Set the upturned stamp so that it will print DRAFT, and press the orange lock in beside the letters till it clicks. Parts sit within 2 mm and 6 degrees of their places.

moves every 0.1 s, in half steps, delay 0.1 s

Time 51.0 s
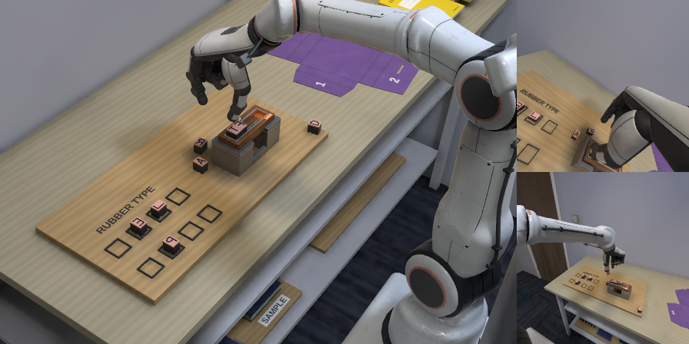C541 R489729555499600503420498559032t521530676i521604678m509562605r486557594l469555584e587645462

R479528481524502482500
R486538486524502482500
R492538490524500482500
R494542491524500482500
R494546494525500483500
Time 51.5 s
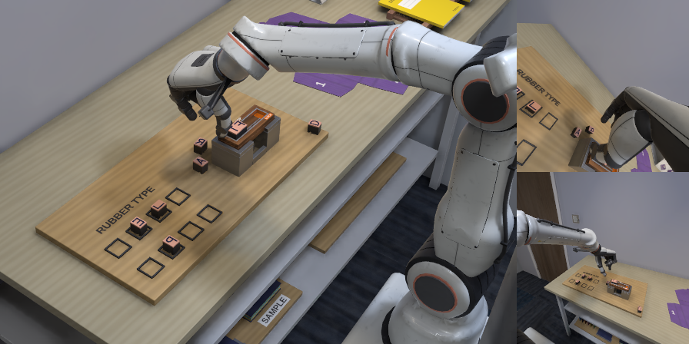C541 R485737551517595525420498560032t521530676i521604678m509562605r486557594l469555584e585645463

R496550495527500482500
R496550495527502482500
R498548496524502482500
R498540499519500486500
R501528498513500492500
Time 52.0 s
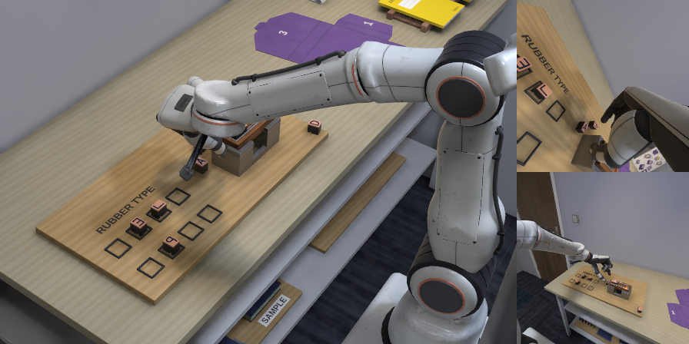C541 R484750551532583546420498560032t521530676i521604678m509562605r486557594l469555584e576646466

R501512498508500496500
hold
hold
hold
hold
hold
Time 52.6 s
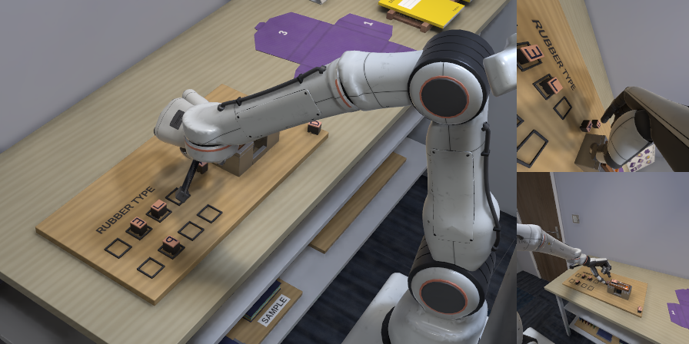C541 R484754551536578551420497560032t521530676i521604678m509562605r486557594l469555584e572647468

hold
R496504502t500504500i500496500
R491512506
R490522508t500504500
R490528508t500504500i500497500
R492528504i500497500
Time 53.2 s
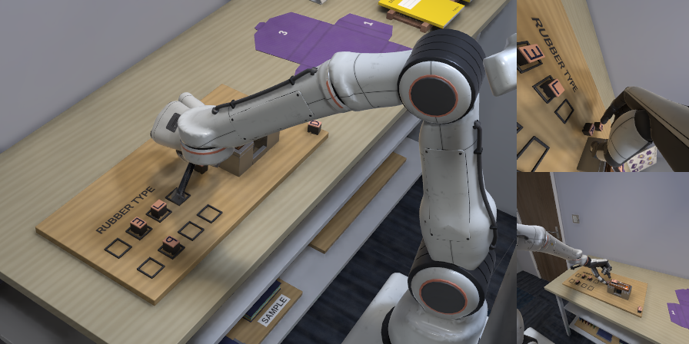C541 R482757552536578551420498560026t522534676i521601678m509562605r486557594l469555584e569647469

R496526502t500504500i500497500
R500518500t500504500i500496500
R503512499t500504500
Rt500504500i500496500
Rt500504500i500496500
